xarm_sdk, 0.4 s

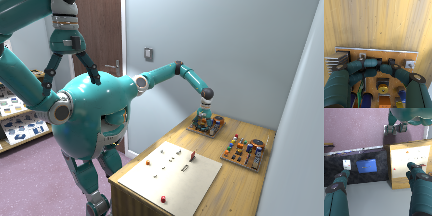R 330 -291 447, 0 0 -100, 0 100 0, 126, tips 0 -75 146, 12 74 147, -12 74 147. L 415 452 22, -1 -2 -100, -100 -9 1, 5, tips 0 12 128, 12 -9 130, -12 -10 129. Base. Camera 850 -575 624, -54 74 -40, 79 61 5
right.set_servo_cartesian([330.0, -291.2, 447.4, 179.9, 0.0, 179.9])
right.set_gripper_position(850)
right.move_thumb(0.0, -74.9, 145.6)
right.move_index(11.5, 73.6, 146.7)
right.move_middle(-11.5, 73.6, 146.7)
left.set_servo_cartesian([414.7, 452.5, 22.4, 179.4, -1.1, -85.0])
left.set_gripper_position(33)
left.move_thumb(0.0, 12.4, 128.3)
left.move_index(11.5, -9.5, 129.5)
left.move_middle(-11.5, -9.6, 129.2)
base.move(0.0, 0.0, 0.0)

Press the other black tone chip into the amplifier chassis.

right.set_servo_cartesian([329.9, -290.5, 448.1, 180.0, 0.1, 179.9])
left.set_servo_cartesian([414.2, 452.3, 24.5, 179.3, -1.1, -85.0])
left.set_gripper_position(70)
left.move_thumb(0.0, 14.9, 129.3)
left.move_index(11.5, -13.7, 130.5)
left.move_middle(-11.5, -13.4, 130.2)
base.move(0.0, 0.1, 0.0)
